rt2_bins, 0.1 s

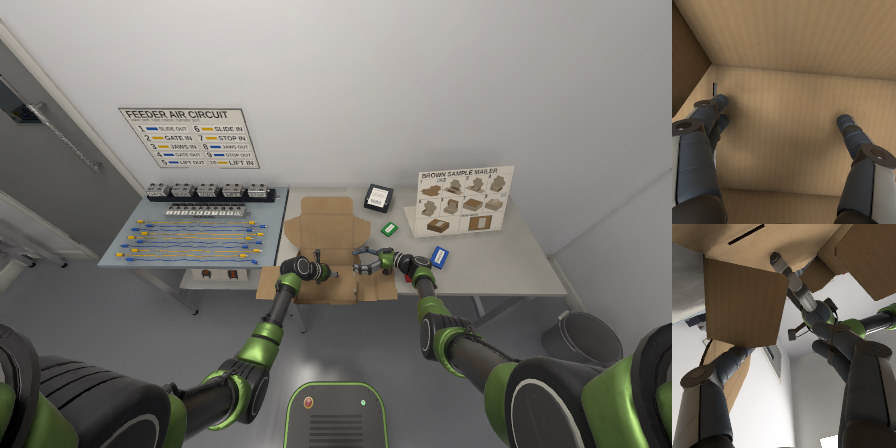R 579 -81 900, -3 100 -9, -96 0 29, 61, tips 0 -39 146, 12 39 147, -12 39 147. L 554 64 819, 36 3 -93, -1 -100 -3, 120, tips 0 69 145, 12 -67 147, -12 -69 146. Base. Head 0 52. Camera 106 -1 1736, 61 0 -79, 0 -100 0

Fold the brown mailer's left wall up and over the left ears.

0 122 128 128 128 129 128 132 128 128 128 128 128 128 128 128 128 128 128 128 128 128 128 16 128 128 128 128 128 128 128 128 128 128 128 128 128 128
